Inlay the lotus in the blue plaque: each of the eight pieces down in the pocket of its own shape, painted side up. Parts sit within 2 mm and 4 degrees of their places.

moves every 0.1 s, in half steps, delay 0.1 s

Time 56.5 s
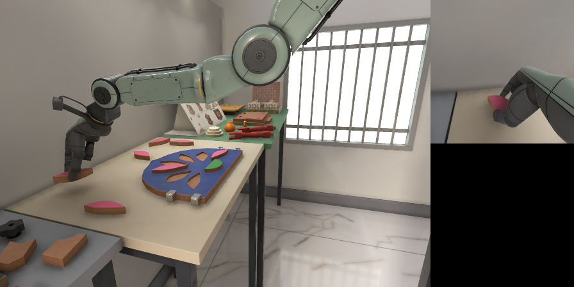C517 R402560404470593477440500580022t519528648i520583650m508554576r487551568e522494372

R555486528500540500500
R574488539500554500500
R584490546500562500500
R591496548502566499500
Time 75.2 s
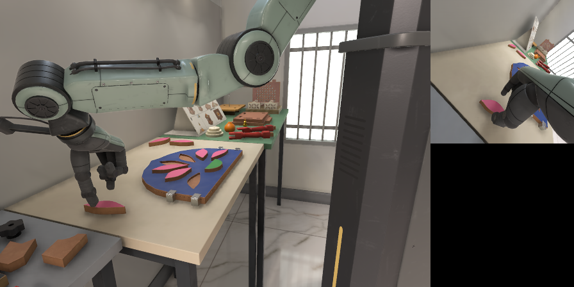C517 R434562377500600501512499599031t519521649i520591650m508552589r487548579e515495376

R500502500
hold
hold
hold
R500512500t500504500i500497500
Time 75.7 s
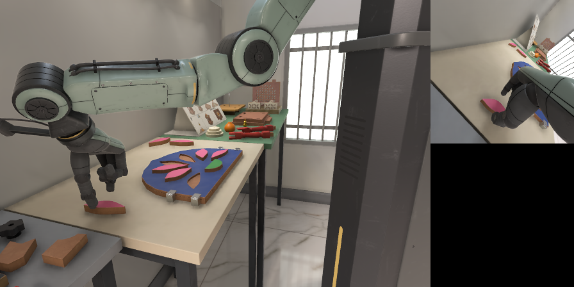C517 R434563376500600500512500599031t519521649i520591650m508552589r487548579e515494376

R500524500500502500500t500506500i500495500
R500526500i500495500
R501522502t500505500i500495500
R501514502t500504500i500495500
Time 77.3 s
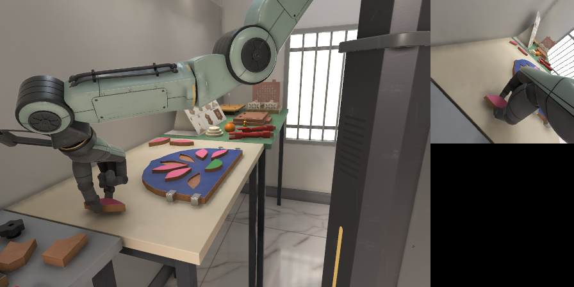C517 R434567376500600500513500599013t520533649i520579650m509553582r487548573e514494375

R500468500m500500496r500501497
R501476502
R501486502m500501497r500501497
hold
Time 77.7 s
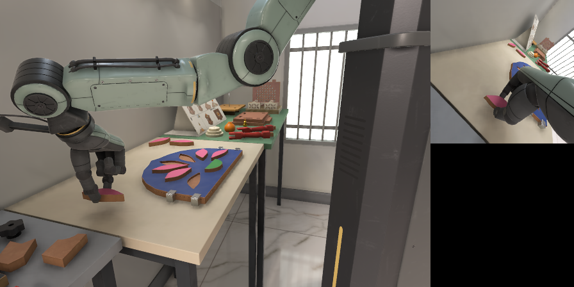C517 R434561377500600500513500599013t520533649i520579650m509553578r487549570e515495376

hold
Rr500502499
hold
R504496501500496500500
R510492505500490500500
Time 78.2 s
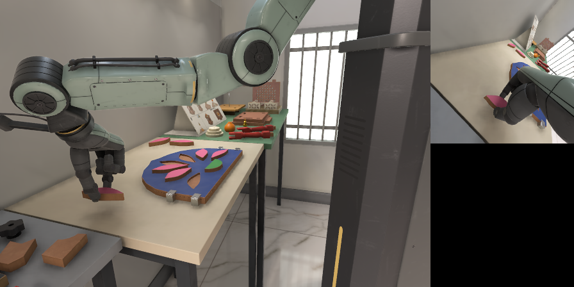C517 R434560377500600500513500599014t520533649i520579650m509554576r487552567e515495376

R523490512500478500500
R535490518500468500500
R545490523500460500500
R550492526500454500500
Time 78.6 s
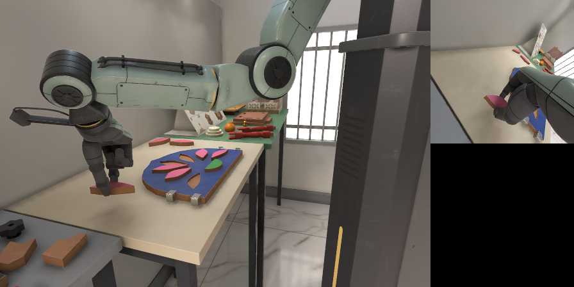C517 R440558380500600499494501600014t520533649i520579650m509554576r487552567e524501379

R551494528502452499500
R553498529502448499500
R558500532500442500500
R566502535500440500500
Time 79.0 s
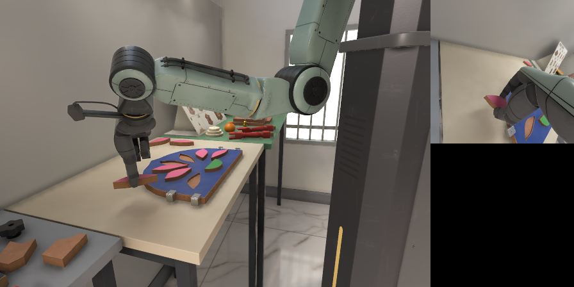C517 R451557386501600500456500590014t520533649i520579650m509554576r487552567e545511388

R569500537500438500500
R566500535500438500500
R563500532501440502500
R558502532501444502500
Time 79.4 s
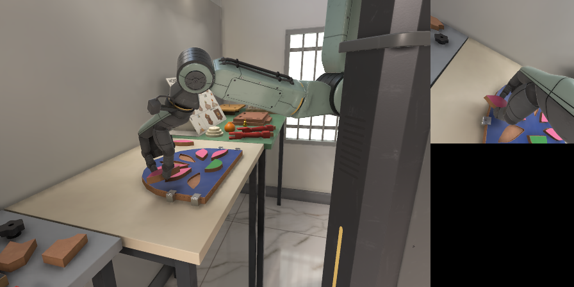C517 R466557394501600500420501560014t520533649i520579650m509554576r487552567e572515397

R553504529500448500500
R550504526500452500500
R545506523500458500500
R540512521500462500500
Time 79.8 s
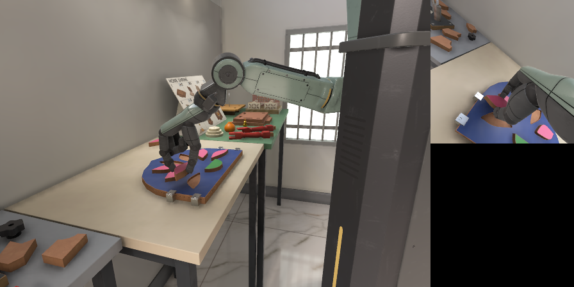C517 R477557400500600500403500525014t520533649i520579650m509554576r487552567e591513398

R531516517500470500500
R518518511500482500500
R508516504
hold
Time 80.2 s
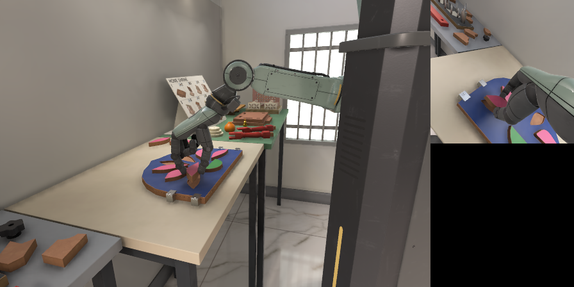C517 R483561403500600500400500507014t520533649i520579650m509554576r487552567e598512394

R500504500
hold
hold
hold
R500504500500498500500
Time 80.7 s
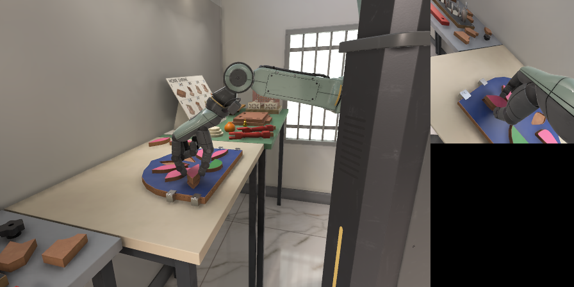C517 R483562403500600500400500507014t520533649i520579650m509554576r487552567e599512394

R500510500500496500500
R500512500
R500512500
R500508500
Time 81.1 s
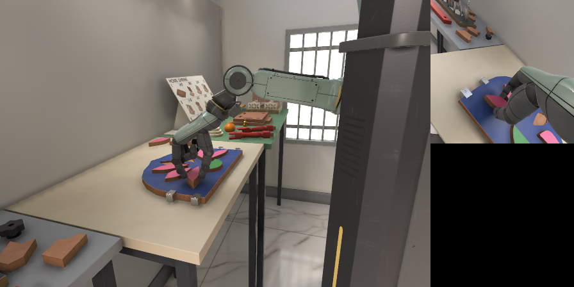C517 R483564403500600500400500505014t520533649i520579650m509554576r487552567e599512394

R500504500
hold
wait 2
R500502500t500505499i500495499
Rt501500500i500499500
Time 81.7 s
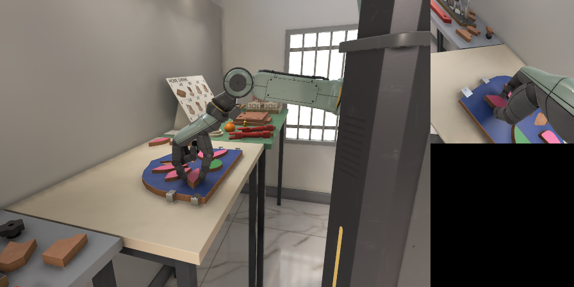C517 R483565403500600500400500505014t520533649i520579650m509554576r487552567e599512394

Rt500499500i500501500
hold
Rt500499500i500501500
Ri500501500
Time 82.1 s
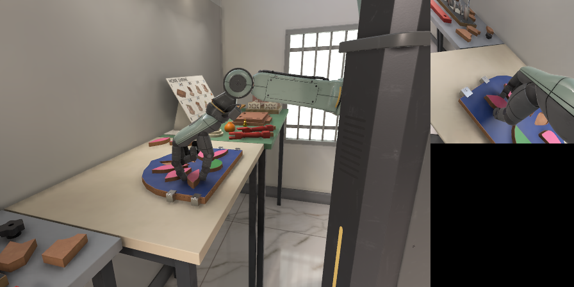C517 R483565403500600500400500505016t520532649i520580650m509554576r487552567e599512394

Rt500496500i499504500
hold
Ri500502500m500499504r500498503
Rm500499508r500497507
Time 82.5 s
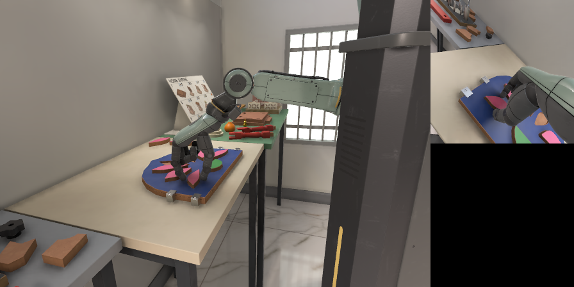C517 R483565403500600500400500505022t519528649i520584650m509554576r487552568e599512394

R500494500t500496500i500503500m500498509r500497508
R501486502t500493500i500507500m499500507r500499507
R501478502t500491500i500509500m499500505r500500505
R499474504500502500500r500500503
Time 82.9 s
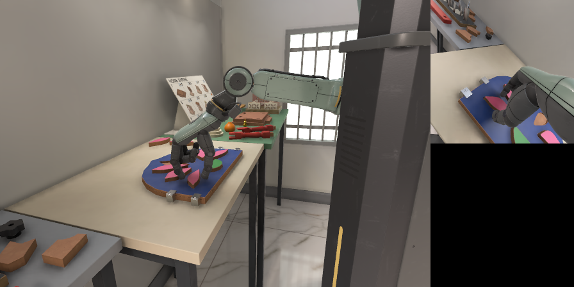C517 R483564403500600500400500505026t519524649i520588650m508552586r487548576e599512394

R496476520500510500500m500500502r500500502
R492482540500518500500
R488490567500530500500
R483498590500544500500
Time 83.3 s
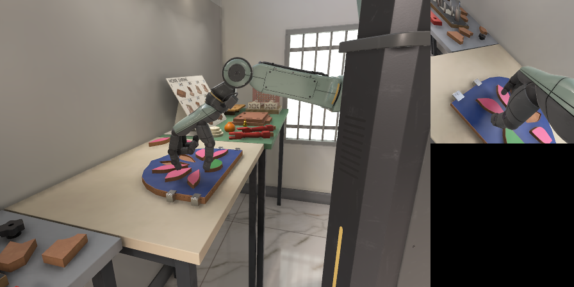C517 R482559407500600500401500512036t519518649i520594650m508552589r487549579e597512393

R479500605502550499500
R479500612502554499500
R480500614502556499500
R478500614502554499500
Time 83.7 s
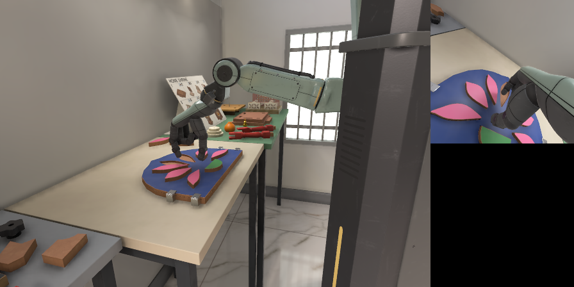C517 R478558429500600499412500547036t519518649i520594650m508552589r487549580e588514392

R478500614502554499500
R479500616504556499500
R478500614504556499500
R478498614502554499500
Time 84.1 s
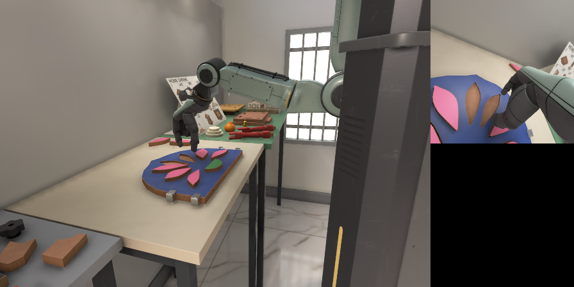C517 R474558454500600499438501579036t519518649i520594650m508552589r487549580e572515397

R478498614502554499500
R478500614502556499500
R478502614504556499500
R479502610504552499500
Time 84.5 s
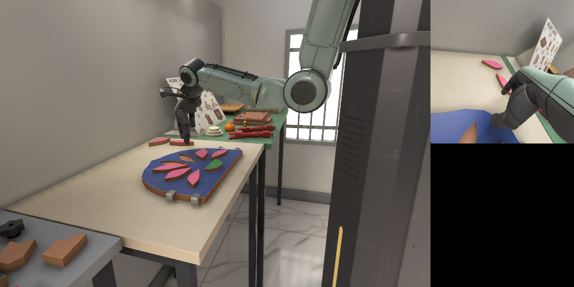C517 R469558479500600498475501597036t519518649i520594650m508552589r487549580e554513408

R482508594502544499500
R487512576502536499500
R492514547502524499500
R495514523502512499500
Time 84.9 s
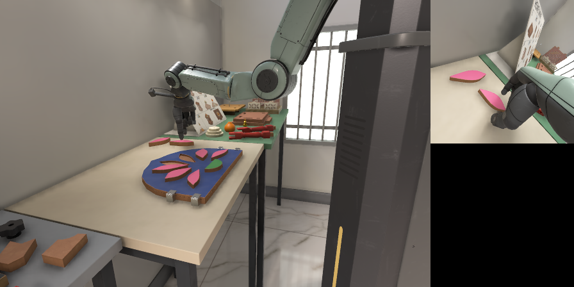C517 R465560500500600499509501600036t519518649i520594650m508552589r487549580e538506421

R498510507
R498504501
hold
hold
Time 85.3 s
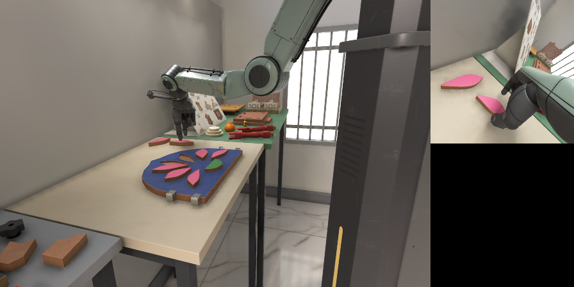C517 R464562503500600500515500599036t519518649i520594650m508552589r487549580e535504424

R500500500
hold
R500502500t500503500i500498500
R500512500t500506500i500495500
R500524500
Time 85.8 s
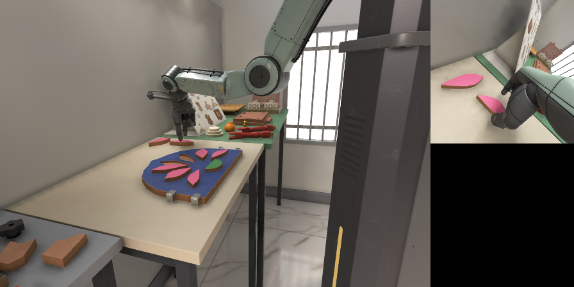C517 R464563503500600500514500599034t519520649i520593650m508552589r487549580e535504424

R500526500t500504500i500495500
R500522500t500504500i500495500
R500512500i500495500
Rt500504500i500495500
